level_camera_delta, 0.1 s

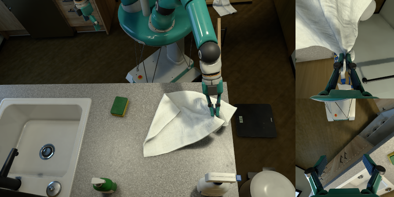R -395 743 876, 0 100 0, 65 0 -76, 96. L 143 793 369, 8 80 -59, 98 -17 -10, 5. Camera 1821, -13 86 49, 99 15 0

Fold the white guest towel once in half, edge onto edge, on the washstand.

R500500500 L501498499499500500495
